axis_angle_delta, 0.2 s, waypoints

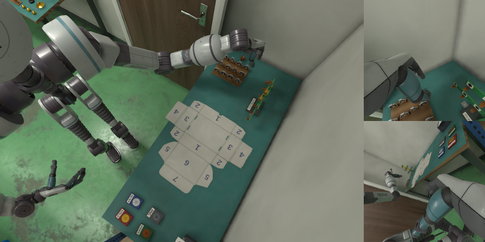R 236 -210 85, -56 83 -3, 81 53 -26, 119, tips 21 -14 152, 30 130 154, 6 130 155. L 477 924 193, 32 6 -95, 15 -99 -1, 26, tips 21 -26 153, 22 -91 155, 9 -54 93. Base. Camera 739 139 1183, -26 22 -94, 67 75 0

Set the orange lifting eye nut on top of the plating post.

right position: 0.0 0.0 0.0; thumb: 0.0 0.0 0.0; index: 0.0 0.0 0.0; middle: 0.0 0.0 0.0
left position: -3.0 1.4 -2.8; rotation: 0.02 0.04 1.00 16.5; gripper: 2.6; thumb: 0.0 0.0 0.0; index: 0.0 0.0 0.0; middle: 0.0 0.0 -0.1
base: 0.0 0.0 0.0
